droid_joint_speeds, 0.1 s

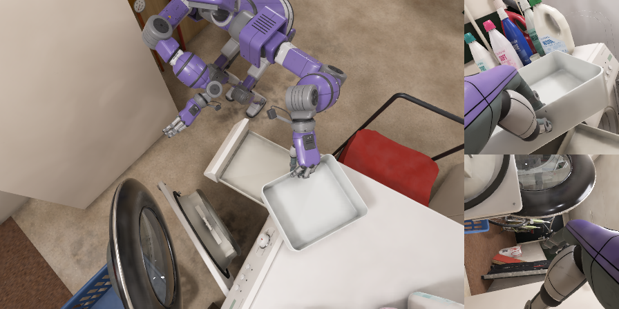R joints 153 -14 -118 97 -146 100 -101, 613 116 700, 66 -52 -55, 75 50 43, 96, tips 15 -12 123, 21 106 124, 4 106 125, -13 107 122. L joints 40 97 44 90 56 -90 55, 516 616 931, 30 14 -94, -45 -85 -27, 0, tips 16 -37 124, 21 -50 126, 5 -49 123, -12 -46 122. Torso joints 93. Camera 780 627 1691, -22 -23 -95, -67 74 -2

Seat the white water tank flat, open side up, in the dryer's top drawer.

[0.00, 0.00, 0.00, 0.00, 0.00, 0.00, 0.00, 0.00, 0.000, 0.000, 0.000, 0.000, 0.000, 0.000, 0.000, 0.000, 0.000, 0.000, 0.000, 0.000, 0.34, -0.40, 0.24, 0.25, 0.25, -0.18, -0.72, 1.00, 0.000, 0.000, 0.000, 0.000, 0.000, 0.000, 0.000, 0.000, 0.000, 0.000, 0.000, 0.000, 0.000]
